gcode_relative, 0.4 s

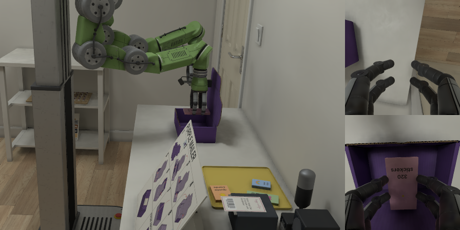R 489 1 107, 0 0 -100, -5 100 0, 49, tips 18 -32 146, 18 33 146, -18 33 146, -18 -32 146. L 493 319 142, 1 -10 -99, -8 99 -10, 31, tips 18 23 147, 18 -23 147, -18 -23 147, -18 23 147. Base. Camera 290 -1660 689, 5 94 -34, 100 -4 5

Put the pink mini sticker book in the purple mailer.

T1 G91 G1 X1.0 Y0.2 Z-67.7 A0.0 B0.0 C0.0 S34.1
T2 G91 G1 X0.0 Y0.0 Z0.0 A0.0 B0.0 C0.0 S30.4
